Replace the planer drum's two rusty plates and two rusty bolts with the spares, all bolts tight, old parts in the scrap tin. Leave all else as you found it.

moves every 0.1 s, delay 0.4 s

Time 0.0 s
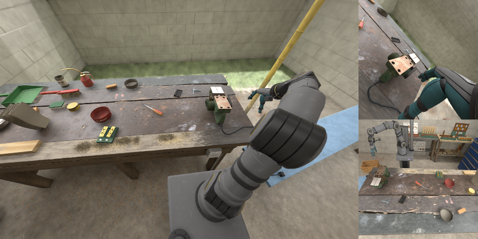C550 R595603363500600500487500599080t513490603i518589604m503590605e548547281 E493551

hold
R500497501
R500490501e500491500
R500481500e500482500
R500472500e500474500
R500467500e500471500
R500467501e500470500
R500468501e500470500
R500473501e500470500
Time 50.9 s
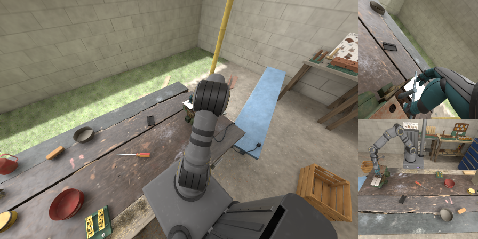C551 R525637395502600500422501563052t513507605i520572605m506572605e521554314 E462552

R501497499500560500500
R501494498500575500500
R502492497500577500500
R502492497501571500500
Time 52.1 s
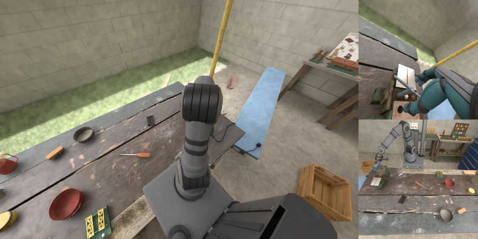C551 R526635394500600498507502600052t513507605i520572605m506572605e513548303 E462552

R499493502501576497500e422546528
R497493502501581496500e436555538
R496495501501584497500e456561548
R495499500500585498500
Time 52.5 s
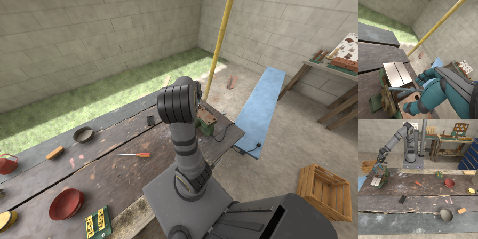C551 R526635393497600498557503582052t513507605i520572605m506572605e499550303 E462552

R495503500499585499500
R496509500498572499500
R497514499498548499500
R498515499498512499500
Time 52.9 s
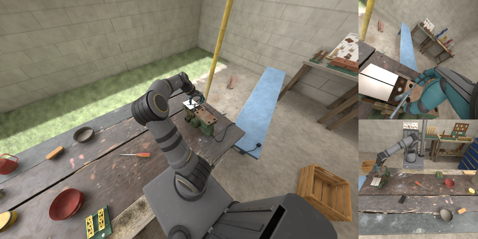C551 R526633394498600501599501513052t513507605i520572605m506572605e479564313 E462552

R500511498499474500500
R501505499499444500500
R502501499499426500500
R502500499499418499500
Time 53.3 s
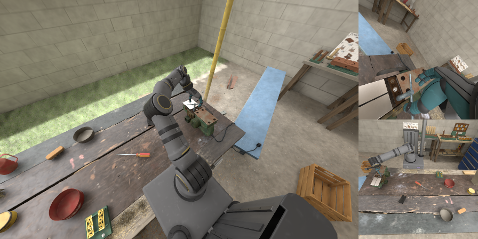C551 R525635394500600501584501446052t513507605i520572605m506572605e480579329 E462552

R502501499499415499500
R501501499500417499500
R500502500500422499500
R499502501501428500500
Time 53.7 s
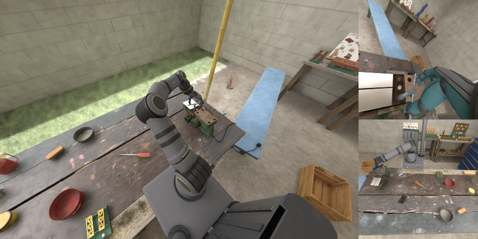C551 R525637394499600501600501494052t513507605i520572605m506572605e477573322 E462552

R499500502501437499500e572471482
R500496502502445499500e564481487
R501494503502452499500e553489491
R502494503502455499500e546495496
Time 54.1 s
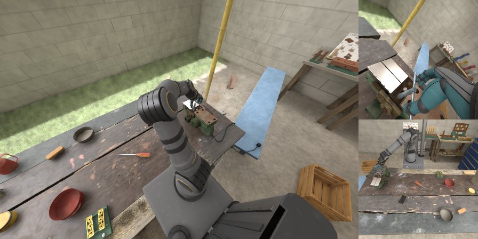C551 R526638394499600499571502570052t513507605i520572605m506572605e486556308 E462552

R502495503502453500500e540499501
R501495504502448501500e537504507
R500496504502442501500
R499496505502433502500
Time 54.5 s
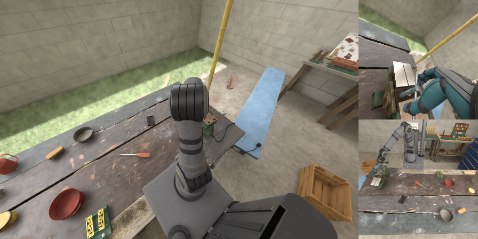C551 R525639394500600498521502598052t513507605i520572605m506572605e506549304 E462552

R498497505502425502500
R498497504501419502500
R499498502501420502500
R500499501500439502500
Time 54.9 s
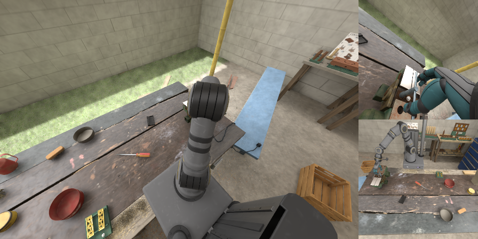C551 R526638394501600498469502595052t513507605i520572605m506572605e517549306 E462552

hold
hold
R500500499500494500500
hold
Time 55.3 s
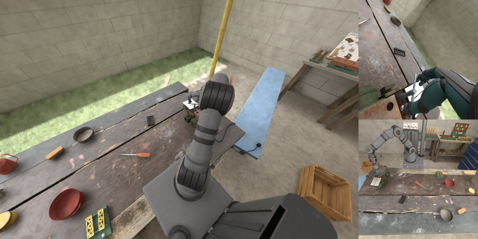C551 R525637395501600500410501543052t513507605i520572605m506572605e526557317 E462552

hold
hold
R500499500500525500500
R501498500500549500500
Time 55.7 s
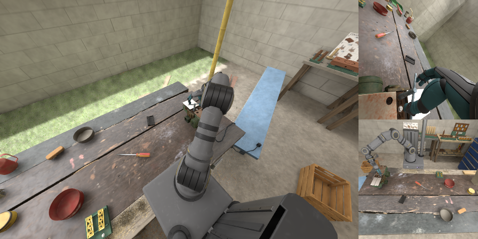C551 R525637395500600500403500522052t513507605i520572605m506572605e529562323 E462552

R501495499500571500500
R502493498500579500500
R502492497501575500500
R502492497501568500500
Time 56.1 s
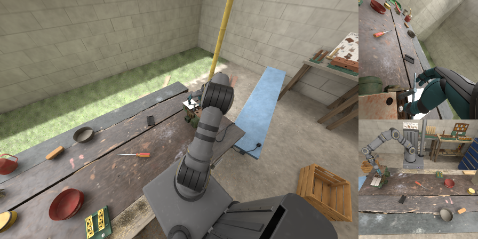C551 R525637395500600500405500531052t513507605i520572605m506572605e529562322 E462552

R502493497501560500500
R500493498501554500500
R499494500502549500500
R498495501502546500500
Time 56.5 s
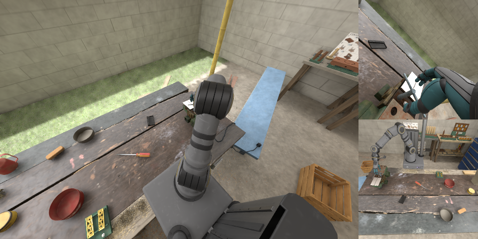C551 R526636395501600499454501589052t513507605i520572605m506572605e521552310 E462552

R498496501502545500500
R499497501501550499500
R500496501501557498500
R500495502501567497500
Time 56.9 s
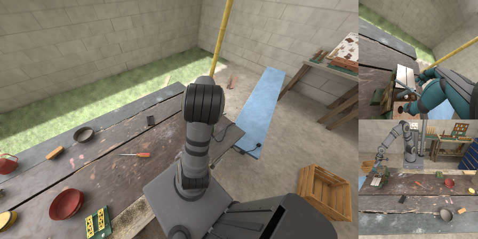C551 R526634394500600498510502600052t513507605i520572605m506572605e513548302 E462552

R500495501501575497500
R498495501500581497500
R497497501500583497500
R495499501499584498500
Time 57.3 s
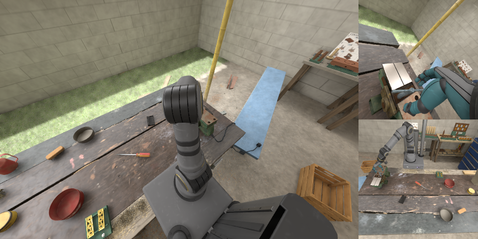C551 R525634393497600499558503581052t513507605i520572605m506572605e502549303 E462552

R495503500499585499500
R495508500498572499500
R496514499498548500500
R497515499498512500500
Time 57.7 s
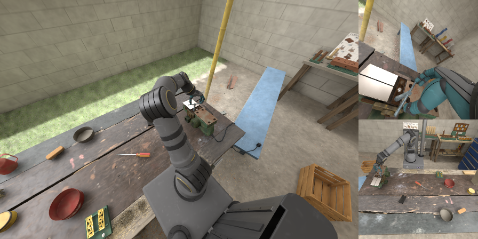C551 R526633394499600501599501512052t513507605i520572605m506572605e486559312 E462552

R499511498499473500500
R501505499499443500500
R502501499499426499500
R502500499499418499500
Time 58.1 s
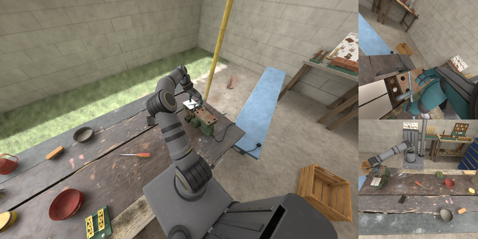C551 R525635394500600501584500445052t513507605i520572605m506572605e484575328 E462552

R502501499499415499500
R500501500500417499500
R500502500500423500500
R499502501500429500500
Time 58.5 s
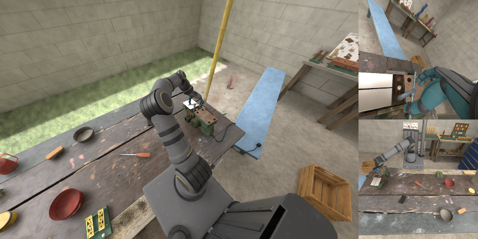C551 R525637394500600501600501494052t513507605i520572605m506572605e482569321 E462552

R499500501501438500500
R500497502502447499500
R501495502502453499500
R502495503502457499500
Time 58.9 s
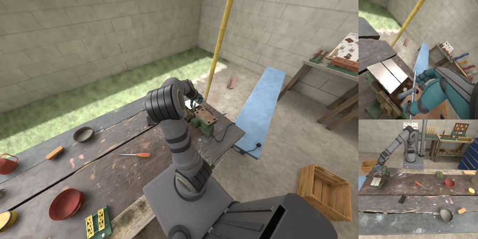C551 R526638394499600499572502570052t513507605i520572605m506572605e491554308 E462552

R502496503501455499500
R501496503502451500500
R500496504502447501500
R499496505502439502500
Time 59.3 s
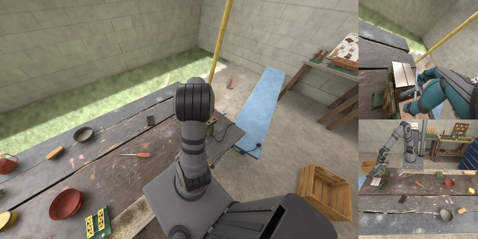C551 R525638394499600498523502597052t513507605i520572605m506572605e509549304 E462552

R498496505502429502500
R498497505501421502500
R498498503501417502500
R500499501501431502500
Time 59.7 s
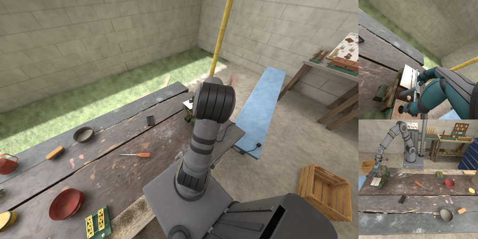C551 R526638394501600498474502597052t513507605i520572605m506572605e520549305 E462552

R502499500501454501500
R502499499500492501500
R501499499500530500500
R501497499500559500500
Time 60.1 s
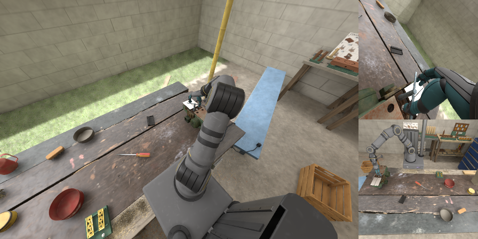C551 R524637395501600500413501549052t513507605i520572605m506572605e531556314 E462552

R501494498500575500500
R502492497500576500500
R502492497501570500500
R502492497501562500500
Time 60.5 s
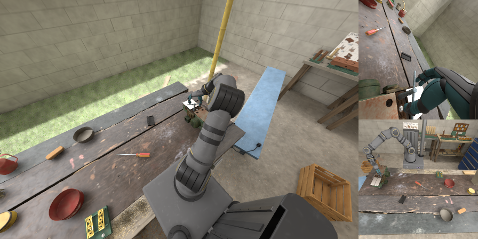C551 R525637395500600500409500541052t513507605i520572605m506572605e534561318 E462552

R501493498501555500500
R500494499501550500500
R499494500502546500500
R498495501502544500500
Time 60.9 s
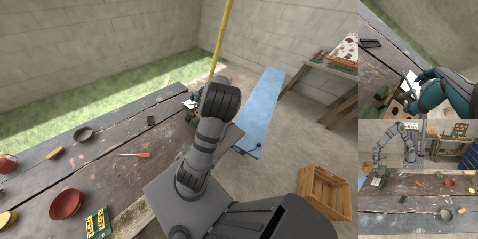C551 R526635395501600499463501593052t513507605i520572605m506572605e524551307 E462552

R498496501501545500500
R499496501501551499500
R500497502501557498500
R501497502501566497500
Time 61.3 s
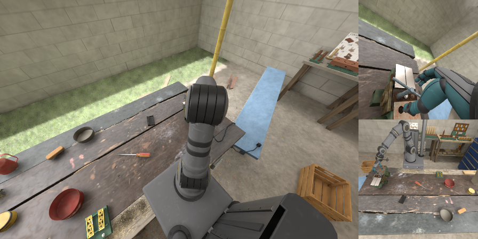C551 R526634393500600499515501599052t513507605i520572605m506572605e515548301 E462552

R501496502501574497500
R499497501500580497500
R497498500500583497500
R496501500499585498500
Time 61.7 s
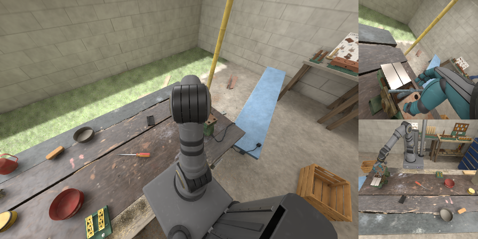C551 R525634393497600499562503578052t513507605i520572605m506572605e506548303 E462552

R495503500499584499500
R495509500498567500500
R495514499498543500500
R497514499
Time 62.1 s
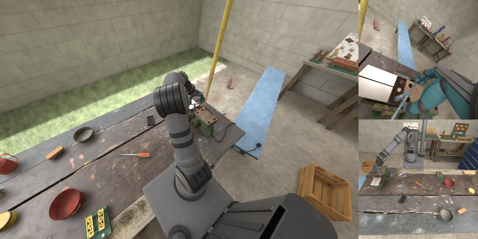C551 R526633394499600501600501508052t513507605i520572605m506572605e495556313 E462552

hold
hold
hold
R500501500
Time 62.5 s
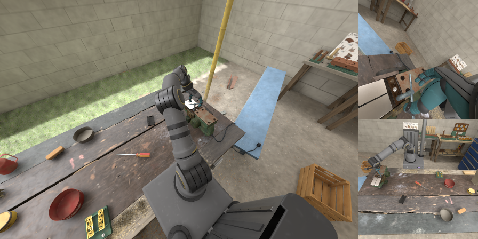C551 R524635394500600501583500444052t513507605i520572605m506572605e492570329 E462552

hold
R500500500500499500500
R500500500500482500500
R501499500500458500500
R502499499500436500500
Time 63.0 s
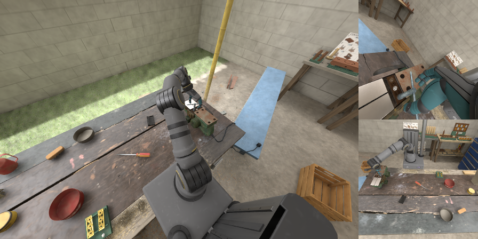C551 R524637394500600500581500441052t513507605i520572605m506572605e492573331 E462552

R502499499500423500500
R502500499500417500500
R501500500500415499500
R500501500500418499500
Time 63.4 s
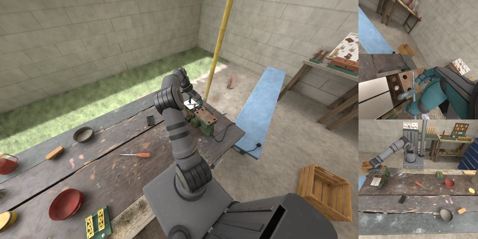C551 R525637394500600500591500460052t513507605i520572605m506572605e491570328 E462552

R499501500500423500500
R499501500500430500500
R500499501501439500500
R501497502502448500500
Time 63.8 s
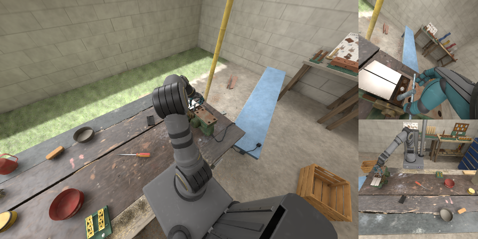C551 R526637394500600500591500541052t513507605i520572605m506572605e494556313 E462552

R502496503502453499500
R502496503502456499500
R502497503502453500500
R501497504502450501500
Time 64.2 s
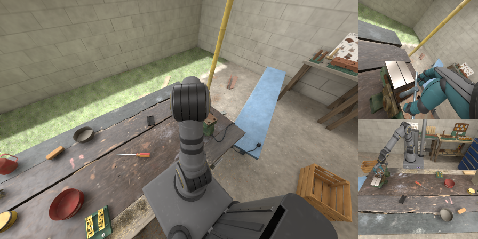C551 R525638393499600498541502591052t513507605i520572605m506572605e507549304 E462552

R500496505502445502500
R499496505502436502500
R498496505501427502500
R498497504501420502500
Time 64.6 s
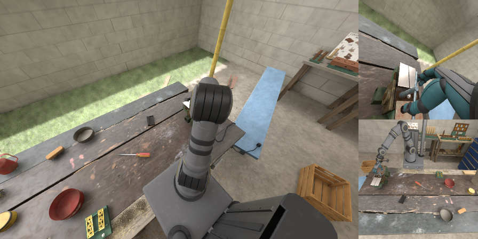C551 R526638394501600498495502600052t513507605i520572605m506572605e518548303 E462552

R499498503501421502500
R501499501500440502500
R502500500500468501500e517522518
R502499499500508501500
